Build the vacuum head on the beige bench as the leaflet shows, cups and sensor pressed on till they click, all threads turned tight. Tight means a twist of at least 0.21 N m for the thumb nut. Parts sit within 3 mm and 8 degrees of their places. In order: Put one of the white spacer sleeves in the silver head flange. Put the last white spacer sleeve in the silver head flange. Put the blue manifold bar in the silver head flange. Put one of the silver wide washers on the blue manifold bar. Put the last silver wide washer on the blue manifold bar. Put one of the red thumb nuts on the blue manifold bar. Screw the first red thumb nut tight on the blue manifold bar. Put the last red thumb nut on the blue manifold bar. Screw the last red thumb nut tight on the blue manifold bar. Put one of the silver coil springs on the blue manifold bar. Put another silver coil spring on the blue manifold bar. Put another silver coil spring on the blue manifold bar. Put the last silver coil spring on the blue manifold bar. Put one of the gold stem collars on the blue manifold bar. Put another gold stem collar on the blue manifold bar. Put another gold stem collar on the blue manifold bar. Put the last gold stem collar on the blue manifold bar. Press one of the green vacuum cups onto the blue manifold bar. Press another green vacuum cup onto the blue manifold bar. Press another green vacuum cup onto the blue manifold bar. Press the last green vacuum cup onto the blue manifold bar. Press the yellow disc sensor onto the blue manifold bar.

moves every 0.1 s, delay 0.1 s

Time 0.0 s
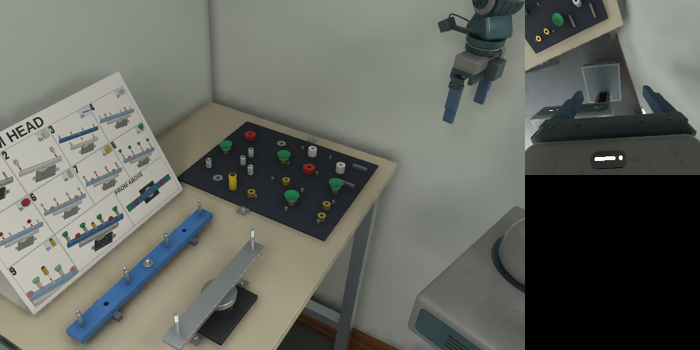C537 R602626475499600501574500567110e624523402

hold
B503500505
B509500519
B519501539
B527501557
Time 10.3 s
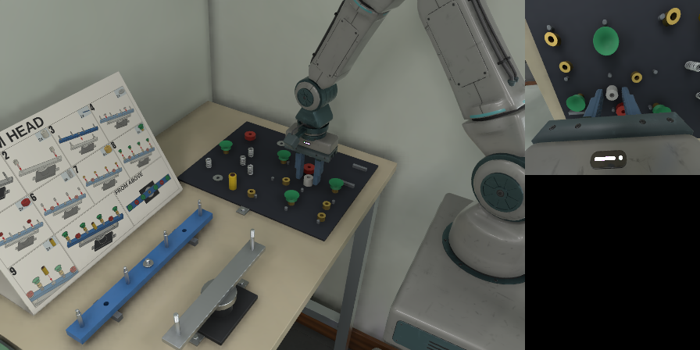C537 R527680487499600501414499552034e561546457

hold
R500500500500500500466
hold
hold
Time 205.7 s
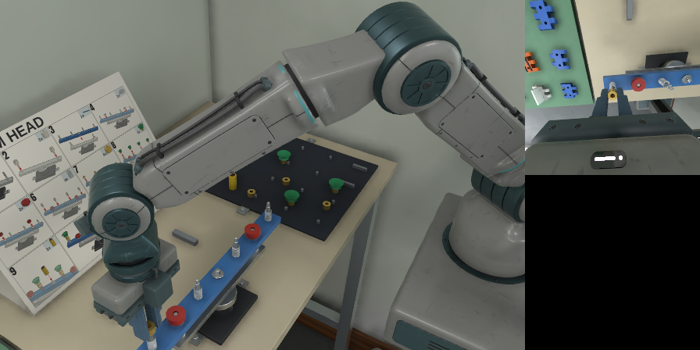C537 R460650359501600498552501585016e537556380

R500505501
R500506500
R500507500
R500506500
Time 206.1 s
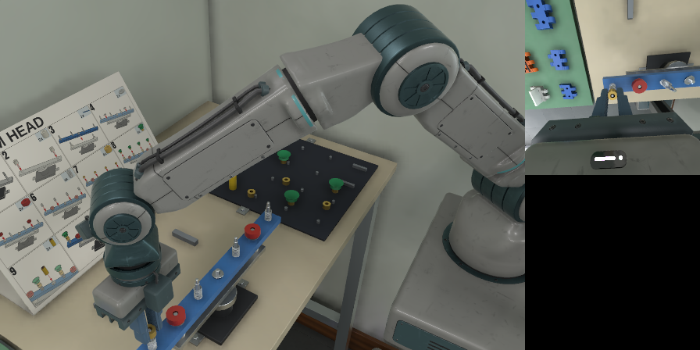C537 R460652359501600498552501585016e536557380

R501505501
hold
hold
hold
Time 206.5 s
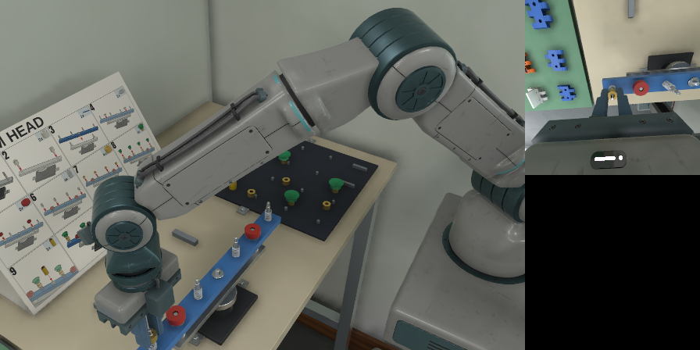C537 R460654359501600498552501585016e536557380

R500501500500500500510
hold
hold
hold
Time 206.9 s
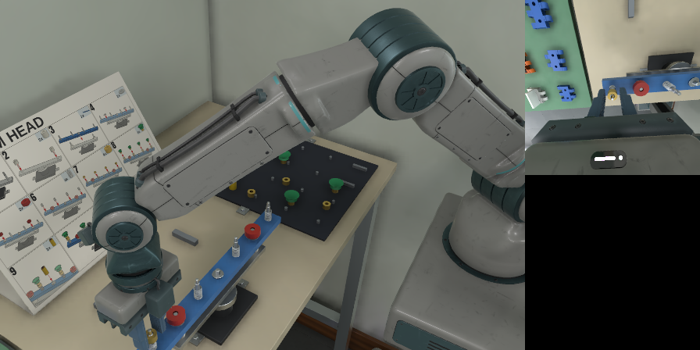C537 R460655359501600498552501585026e536558380

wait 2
R500490502
R501479505
R505468518
R510467531
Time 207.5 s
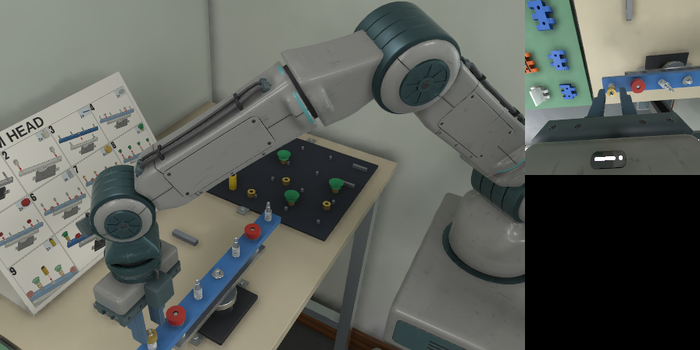C537 R461650360501600498552501585026e537556381

R513476545
R516490552500500500504
R517502556
R517508556
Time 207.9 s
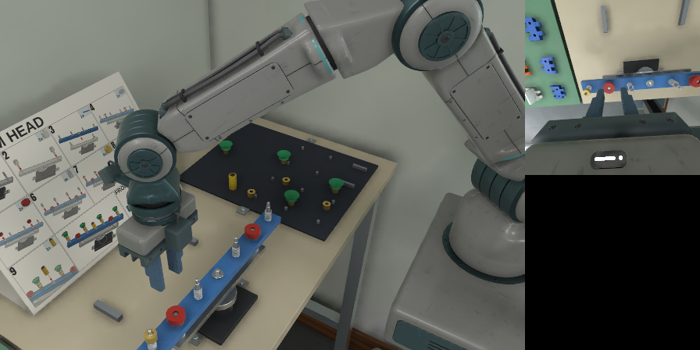C537 R466642378500600498552501585030e543547389

R517512556
R517515555
R517516555
R517516554501500500500
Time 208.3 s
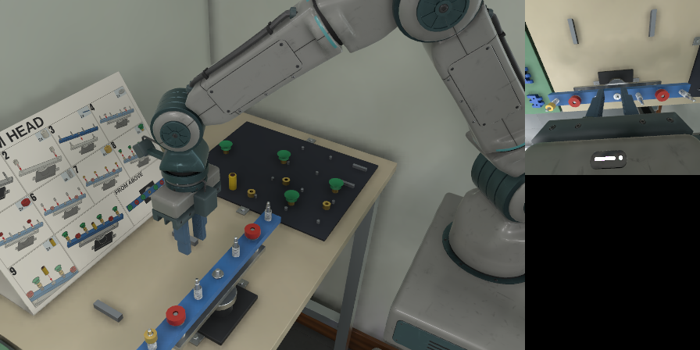C537 R472647401500600498552502585030e546542399

R517516555
R517516554e499499519
R516516555e498501520
R516516554e497502522
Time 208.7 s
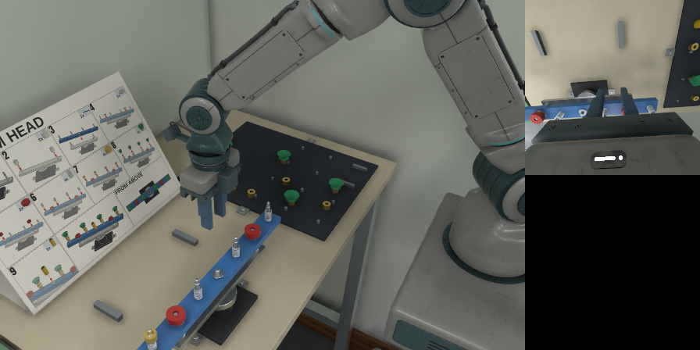C537 R479654422500600499552501585030e546541407

R517516555e496504525
R517516555
R517516554
R516516554500500501500
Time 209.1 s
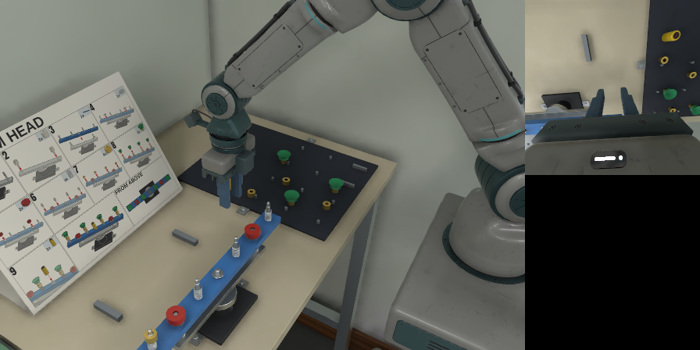C537 R485660444500600499552501585030e545543417

R516516554
R516516553
R514516547
R512515540
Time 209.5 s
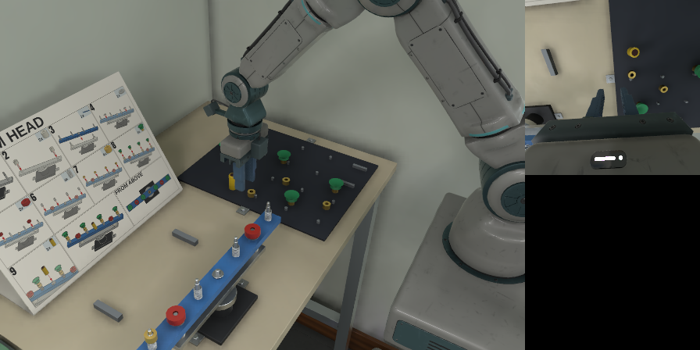C537 R491667466499600499552501585030e543546429

R509513526
R505511514
R501506504
hold
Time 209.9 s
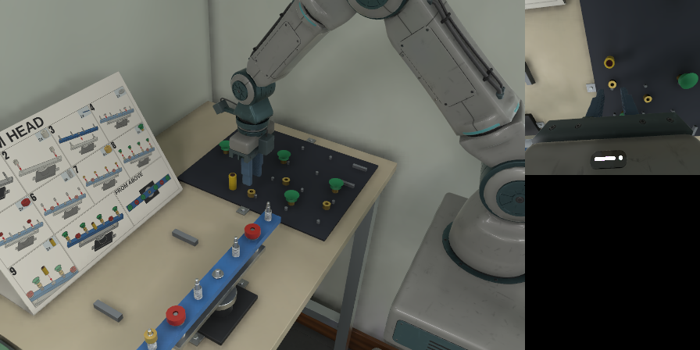C537 R494672475499600499552501585030e542550437

hold
hold
R500506500
R500512500
R501518500
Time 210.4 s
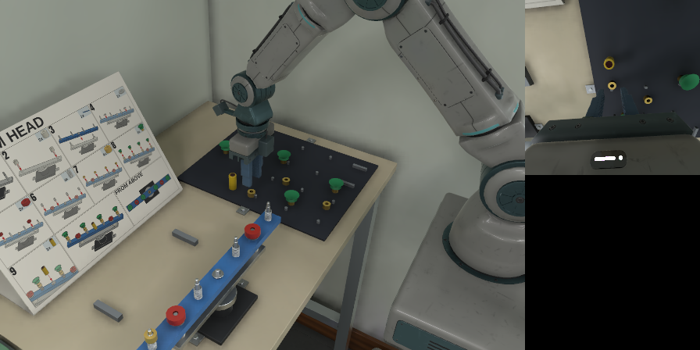C537 R494673475499600499552501585030e541550437

R500520500
R501519500
R500514500
R500508500
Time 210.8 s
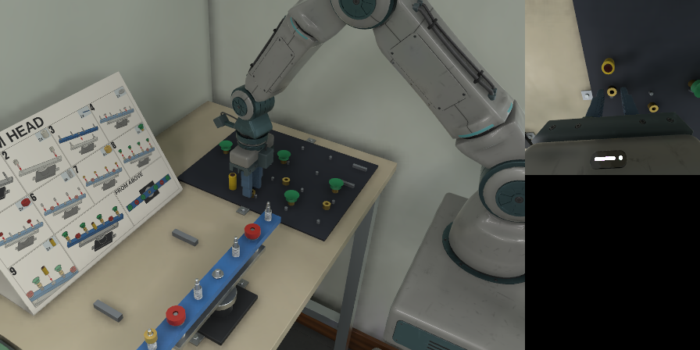C537 R494681475499600499552501585030e538554440

R500504500
hold
hold
R500500500500500500470
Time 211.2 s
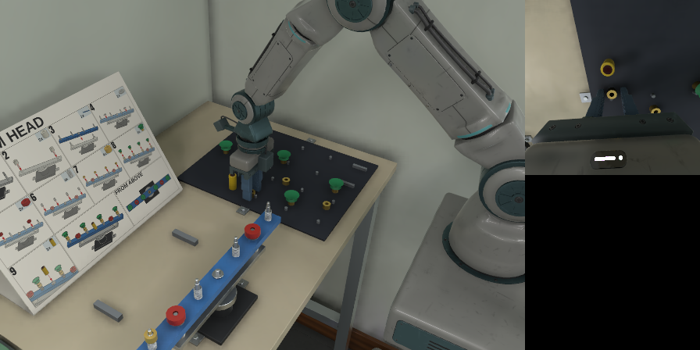C537 R494682475499600499552501585030e537556440

hold
hold
hold
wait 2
R500490500
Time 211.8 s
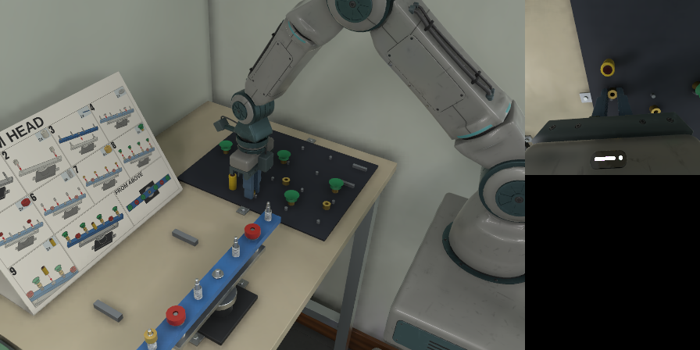C537 R494682475499600499552501585016e537556440

R500480499
R499466493
R497460484
R493461470
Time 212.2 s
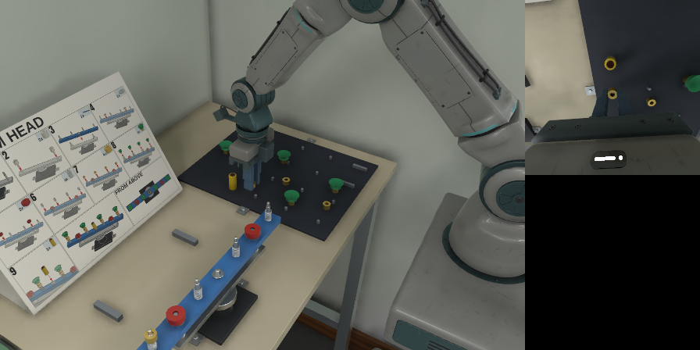C537 R494673474499600499552501585016e540552438

R491469458
R489477451
R488482448
R489485447
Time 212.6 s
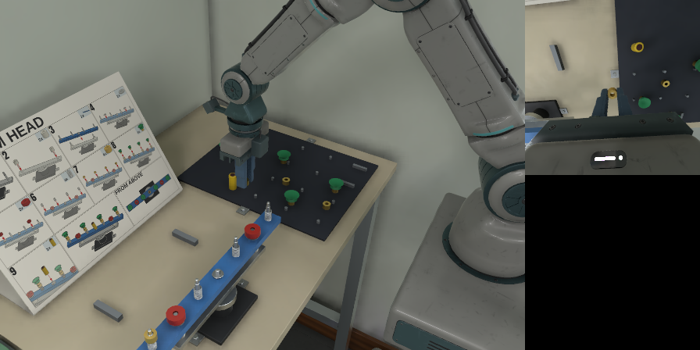C537 R490661457499600499552501585016e546543427

R489486446e505492469
R488485446e505494470
R488486446
R488486447
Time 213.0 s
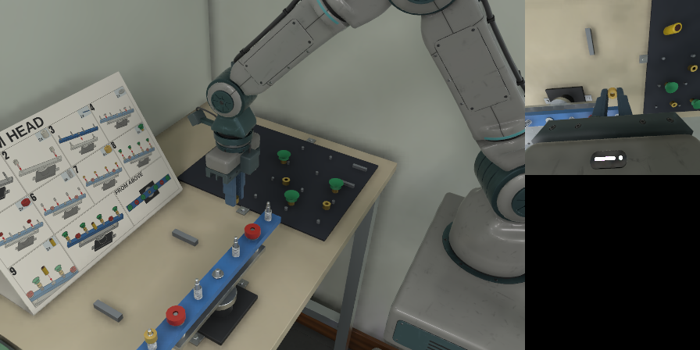C537 R486655435499600499552501585016e548540415

R488486447
R488486446
R488486446500500499500
R488486447
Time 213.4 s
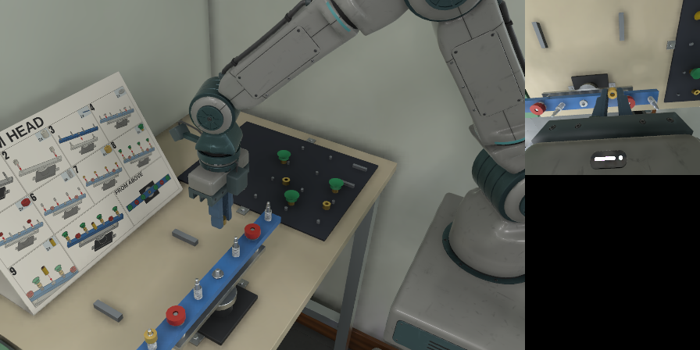C537 R482650414499600499552501585016e551539405

R488486447
R489488448
R490490451
R491497460
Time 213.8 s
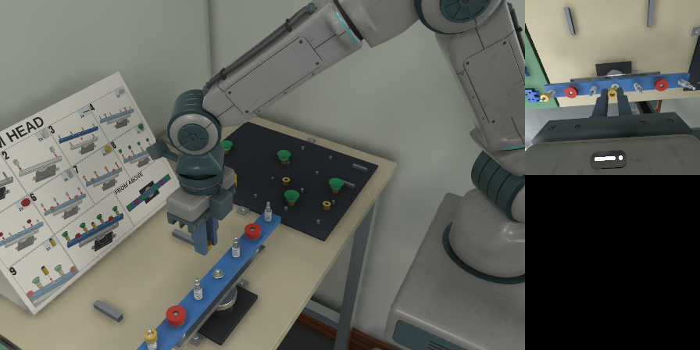C537 R477645393500600499552501585016e551539397

R493504471
R497510484
R499511494
R500507500
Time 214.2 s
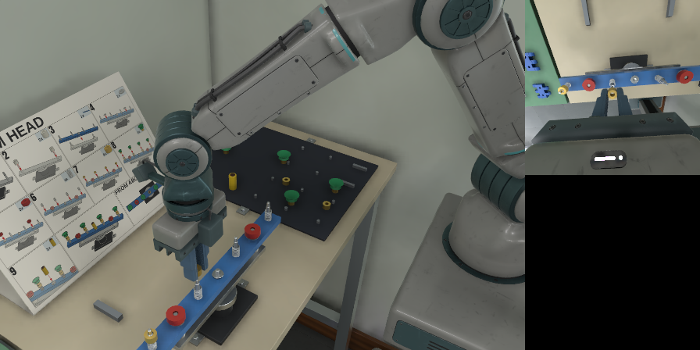C537 R475646382501600499552501585016e549542392

hold
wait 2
R500501500
R500502500
R500504500
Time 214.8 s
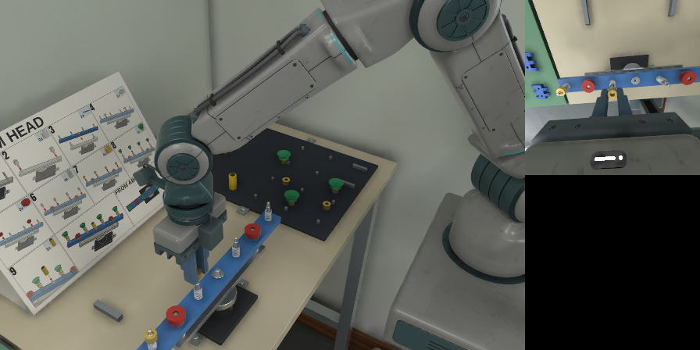C537 R475648382500600499552501585016e548542392

R501505500
R501506500
R500506500
R500506500
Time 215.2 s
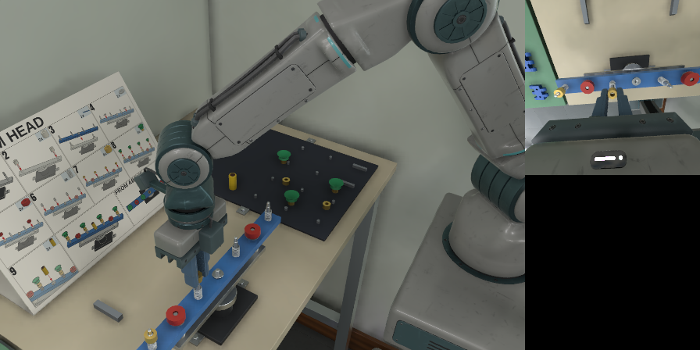C537 R475650382500600499552501585016e547543392

R500506500
R500506500
R500506500
R500506501
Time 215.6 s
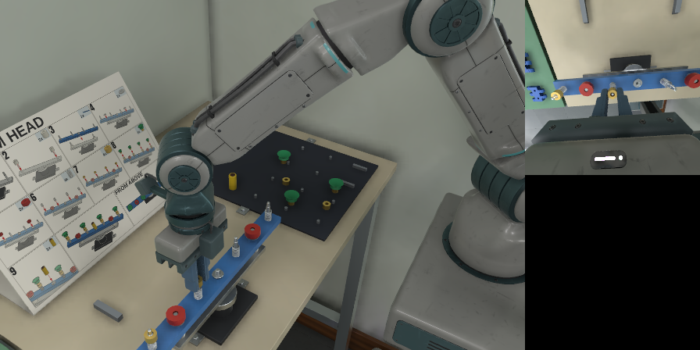C537 R475652382500600499552501585016e546544391

R500506500
R500505500
hold
hold
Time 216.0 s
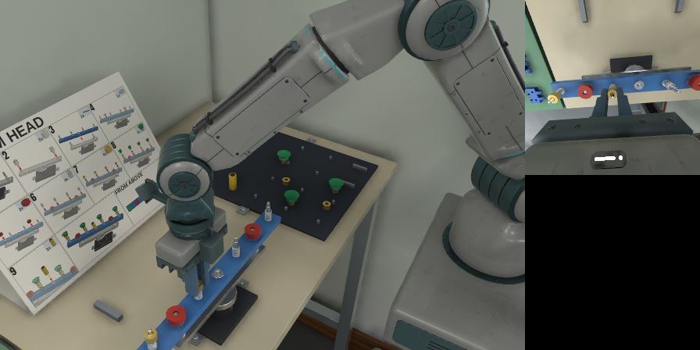C537 R475654382500600499552501585016e545545391

R500501500500500500510
hold
hold
hold
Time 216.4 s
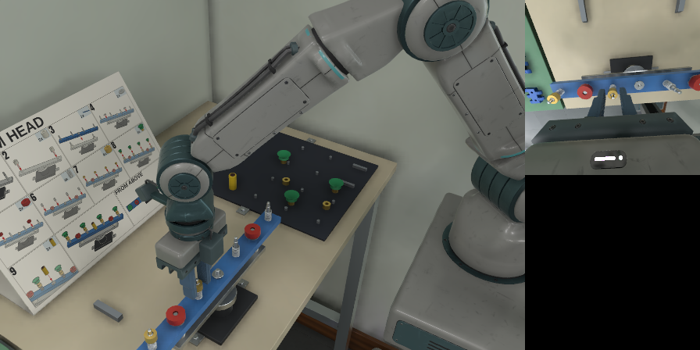C537 R475655382500600499552501585026e545545391

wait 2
R501489502
R503478504
R509466512
R517462522
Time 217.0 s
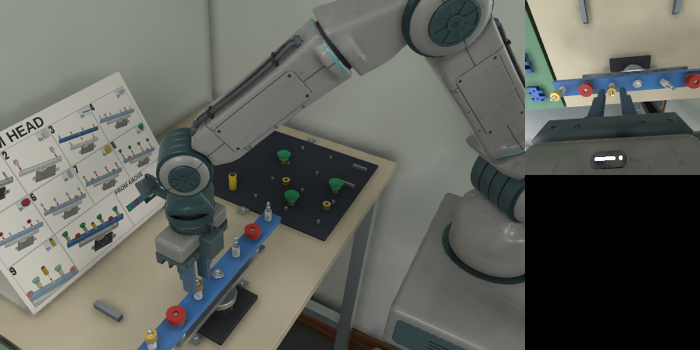C537 R475651383500600499552501585026e547543392

R525469534
R531481542500500500504
R535496546500498500500
R535504547500495500500
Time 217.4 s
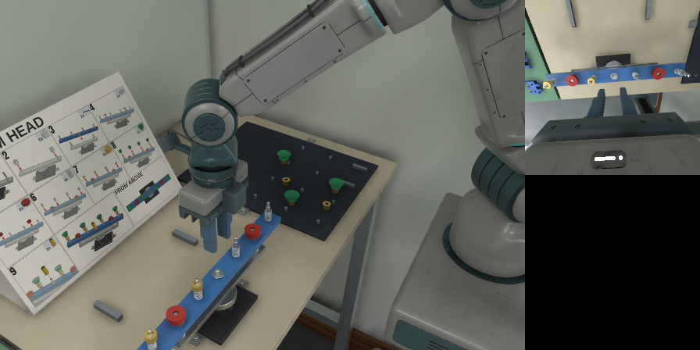C537 R484639395500600499552501585030e559535399

R535511547500493499500
R535514546500491499500
R535517545500489500500
R535518545501489500500
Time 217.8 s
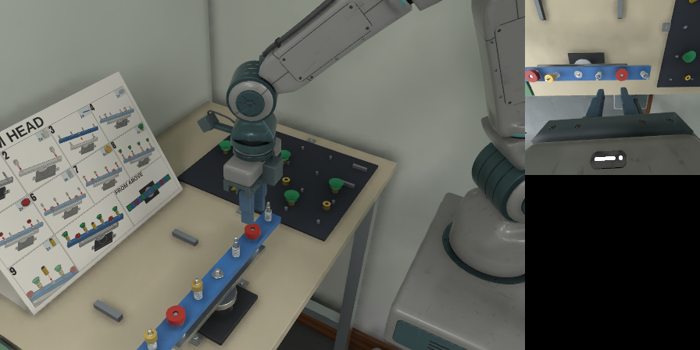C537 R498643413500600499544501590030e567530407

R534518545501489500500
R533518545500489500500
R534518545500489500500e502500513
R534518545500490500500
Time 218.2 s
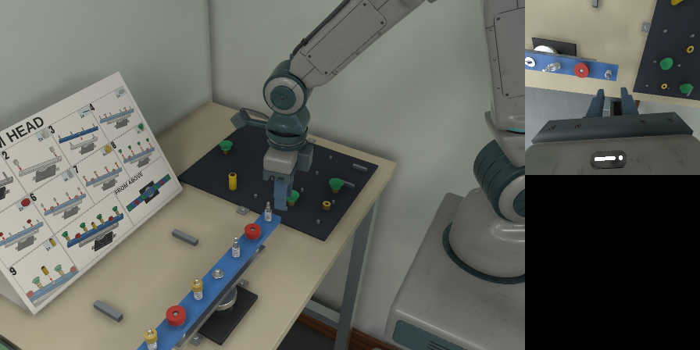C537 R511650431499600499530501595030e570529413

R534518544501490500500
R534519545501489500500
R534521545500489499500
R532524542500489499500
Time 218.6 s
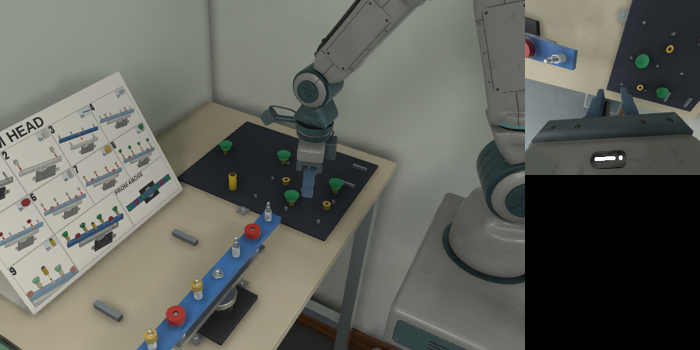C537 R525657450499600500516501599030e570529420

R525527534500491500500
R519528525500494500500
R511524514500497500500
R505517506
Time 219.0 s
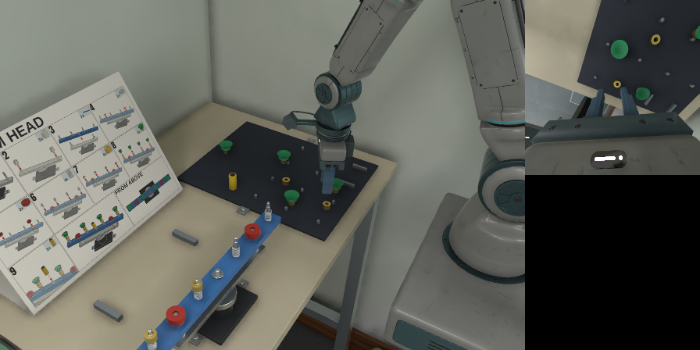C537 R535668464500600499503501600030e565533432

R502508501
R500502500501500500500
hold
hold
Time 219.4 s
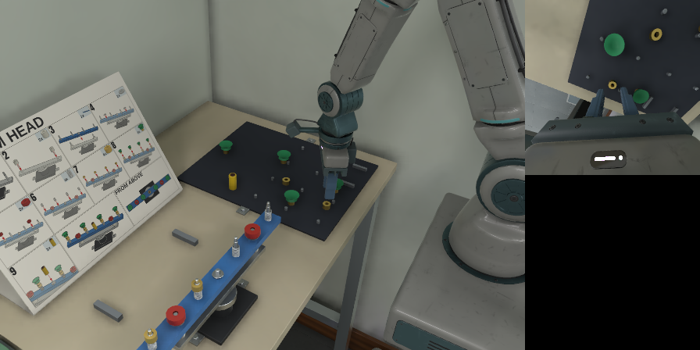C537 R537672466500600499502501600030e562536435

hold
R500506500
R500512500
R500518500
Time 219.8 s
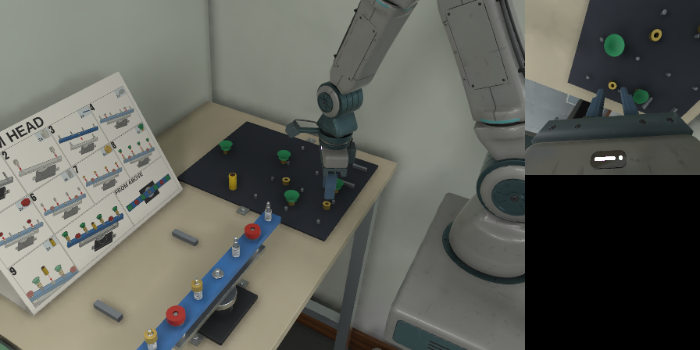C537 R536673465500600500502500600030e562536436

R500520500
R500518500
R500514500
R500508500
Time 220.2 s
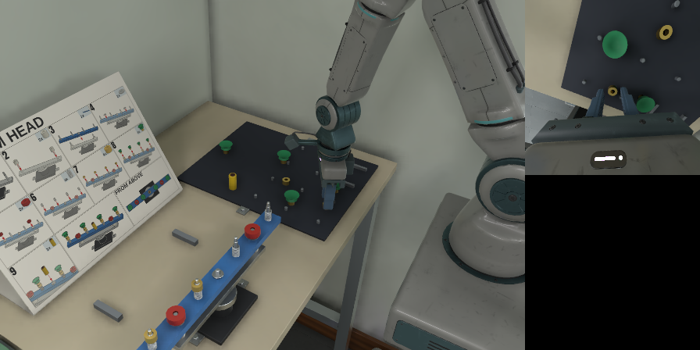C537 R536680465500600500502500600030e557540441

R500505500
hold
R500500500
hold
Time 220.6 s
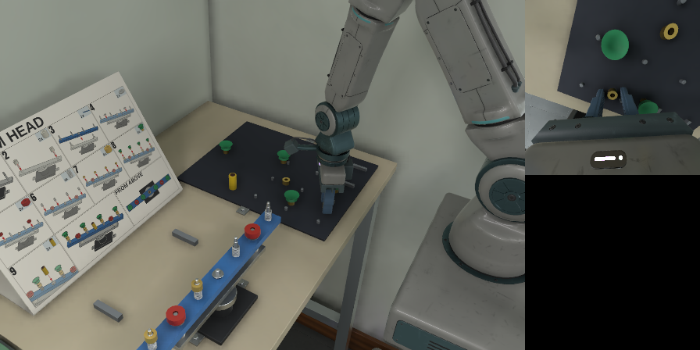C537 R536683466500600500502500600030e555542442

R500499500500500500470
R500500500
hold
hold
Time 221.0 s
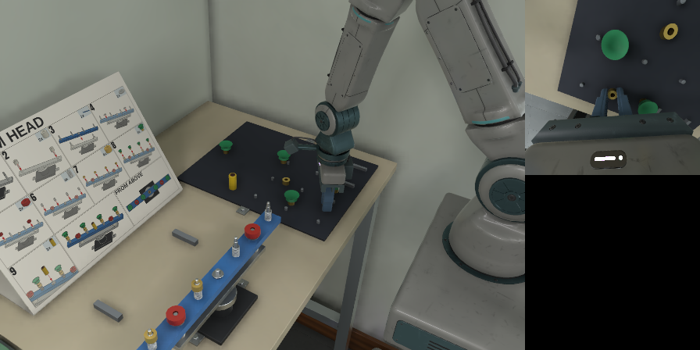C537 R536682466500600500502500600016e556542442

hold
hold
R499490499
R497478496
R490464489500502500500
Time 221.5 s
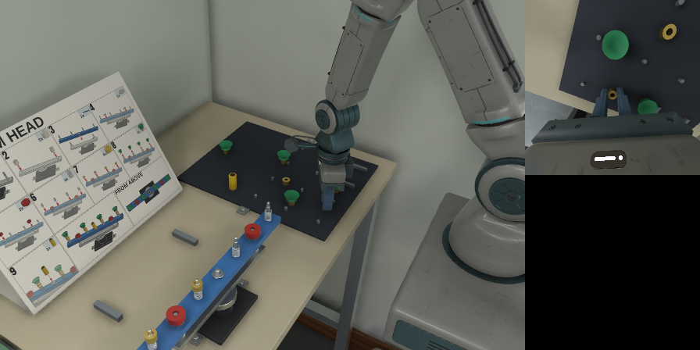C537 R536680465500600500502500600016e556541442

R484456481500504500500
R476455472500507500500
R472460466500509500500
R469467462500511499500
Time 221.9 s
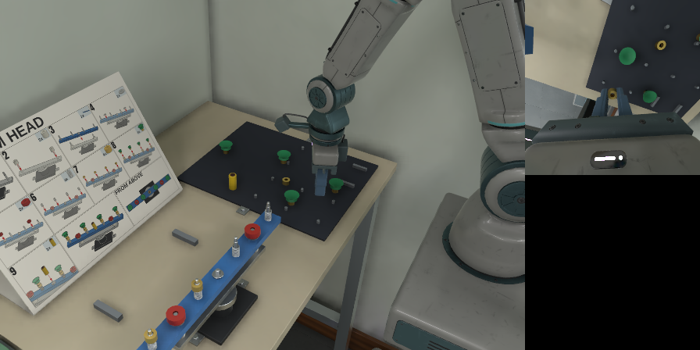C537 R529664456499600500509500600016e565532427

R467471460500511499500
R466474458500511500500
R465475457500511500500
R465476457499511500500
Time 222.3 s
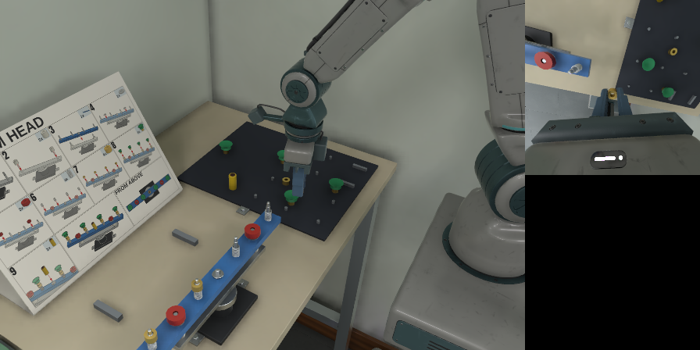C537 R516652440500600500524500597016e570529416

R464476457499511500500
R464477457499511501500
R464478457500510500500e492503482
R465484456500510500500
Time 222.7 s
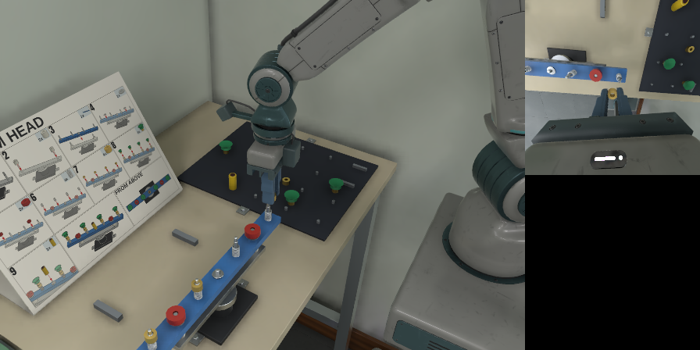C537 R502642423500600499539501592016e569529410

R466493458500510500500
R473509467499509500500
R482521479499507500500
R492523490
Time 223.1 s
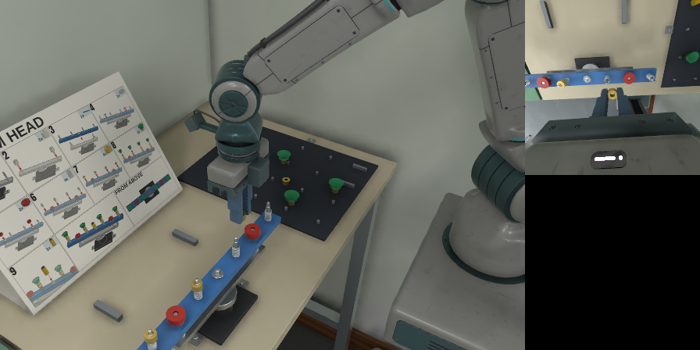C537 R490642408501600499550501586016e562532403

R498517496
R501509500
R500504501
hold
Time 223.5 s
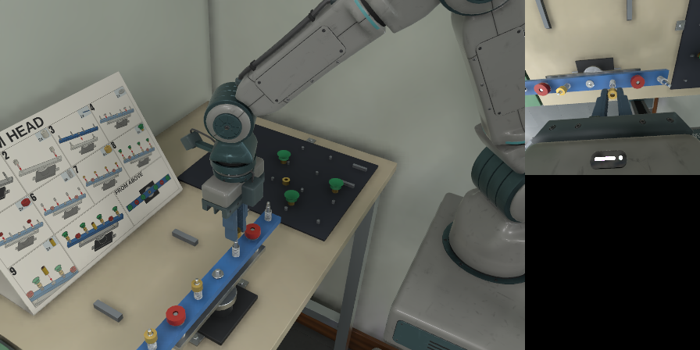C537 R489648406500600498552501585016e557535401

hold
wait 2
R500502500
R500504500
R500506500
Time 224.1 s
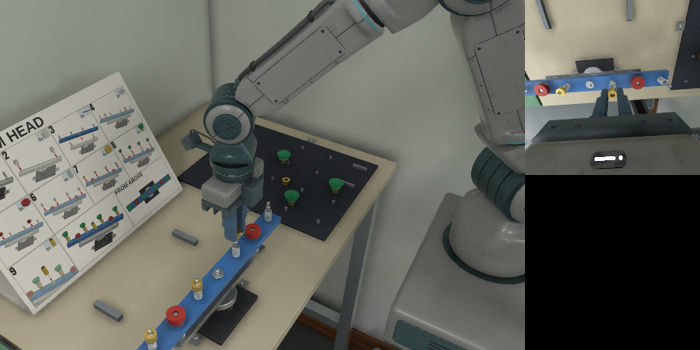C537 R489648406500600498552501586016e557535401

R500506501
R500506501
R500506500
R501506500
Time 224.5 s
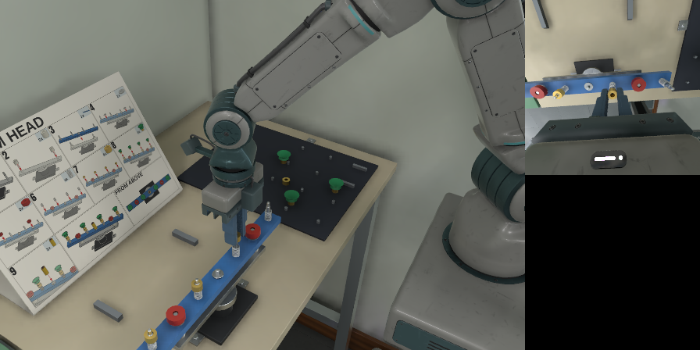C537 R489651406500600498552501586016e556536401

R501506500
R500505500
R500506500
R500506500
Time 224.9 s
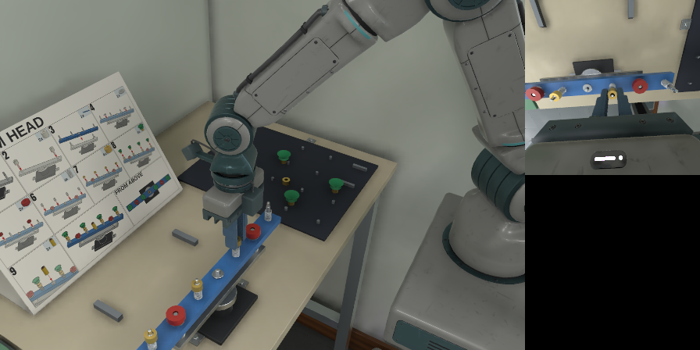C537 R489653406500600498552501586016e554537401

R500505500
hold
hold
R500501500500500500510
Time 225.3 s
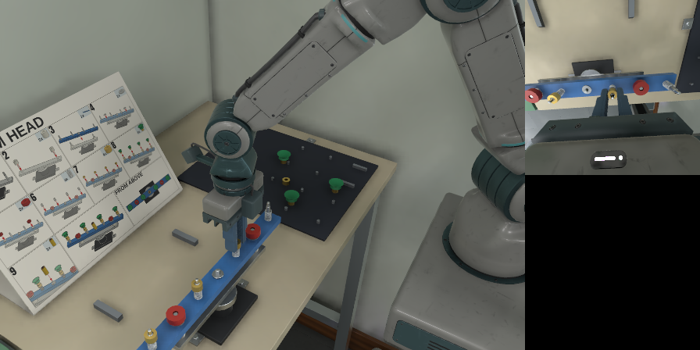C537 R489654406500600499552501585016e553537401

hold
hold
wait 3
R501490501
R502479505
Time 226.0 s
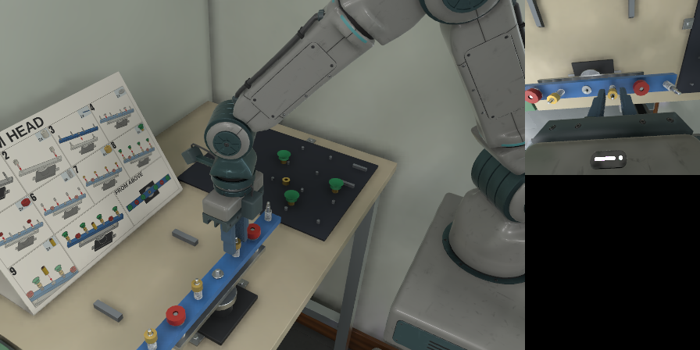C537 R489655406500600499552501585026e553538401

R506470517
R510471531
R514483545
R517497552500500500504
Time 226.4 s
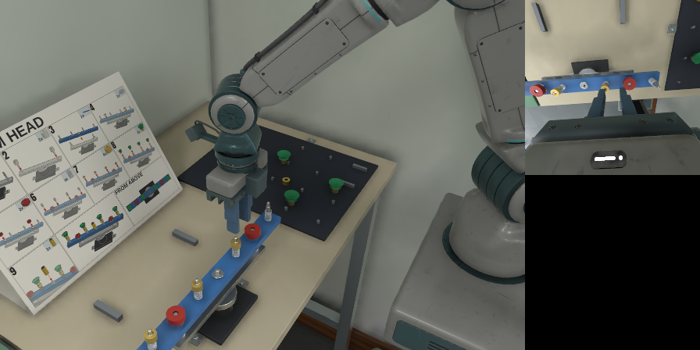C537 R491645412500600499552501586026e560533404

R518510555
R518515555
R518520554
R518521553e488507518
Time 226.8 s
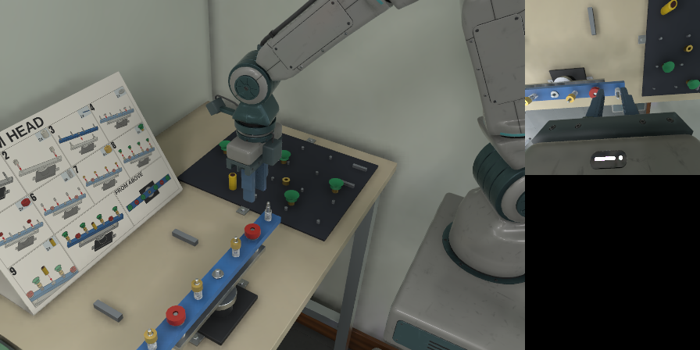C537 R497647433500600498552501586030e561533412

R518523552
R517522552
R517523553
R517523553501500501500
